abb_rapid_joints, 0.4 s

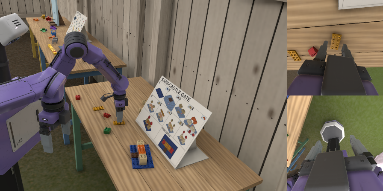R joints 152 40 68 116 -5 -110 103, 341 -110 1011, 0 0 -100, 0 -100 0, 94. L joints 150 -7 -39 126 50 -47 -23, 354 430 780, 0 0 -100, 47 -88 0, 48. Torso joints 573. Base. Camera 779 -699 1551, -22 86 -46, 96 28 6
T_ROB_R: MoveAbsJ [151.6,39.8,67.9,116.4,-5.2,-110.1,102.8], vmax, fine, tool0;
T_ROB_R: g_MoveTo 94.0;
T_ROB_L: MoveAbsJ [150.2,-7.2,-39.1,125.9,50.0,-46.9,-22.9], vmax, fine, tool0;
T_ROB_L: g_MoveTo 48.4;
Set_torso [572.7];
Set_base [0.0,0.0,0.0];

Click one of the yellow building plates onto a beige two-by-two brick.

T_ROB_L: MoveAbsJ [147.4,-4.3,-37.1,125.8,50.5,-41.8,-25.8], vmax, fine, tool0;
